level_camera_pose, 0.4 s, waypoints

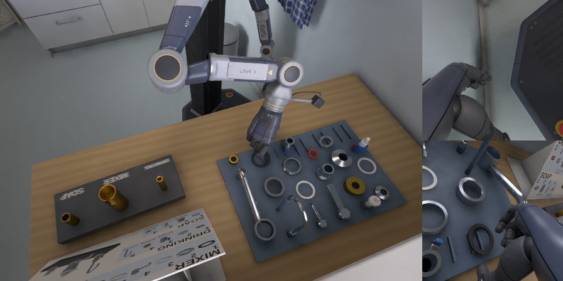R 158 655 356, 0 100 0, -43 0 -90, 35, tips 16 10 118, 16 76 108, 6 43 74, -10 40 67, -21 39 59. L 275 1070 1027, -37 87 32, -66 -49 57, 96, tips 15 12 123, 21 -106 124, 4 -106 125, -13 -107 122, -28 -104 102. Base. Camera 1505, 0 86 50, 100 0 0
R539664339500600500457500410035t500500500i500500500m500500500r500500500l500500500 L569767507463587532434451557096t500500500i500500500m500500500r500500500l500500500 B500500500

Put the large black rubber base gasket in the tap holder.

R539664339500600500457500410014t502517489i501489500m500501500l501500500
